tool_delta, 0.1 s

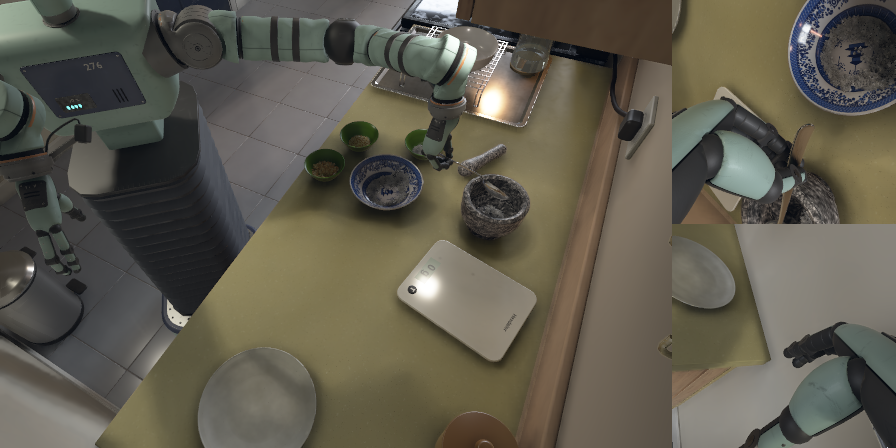R -434 535 367, 0 100 0, 22 0 -98, 81, tips 13 -10 103, 18 89 104, 3 90 105. L 192 627 606, 51 84 17, 58 -48 66, 0, tips 14 -34 103, 18 -44 104, 5 -43 104. Camera 771, -4 81 58, 100 5 0

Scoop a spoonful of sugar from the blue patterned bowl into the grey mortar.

R500500500 L499507501520502496500t502480491i499511495m500509495
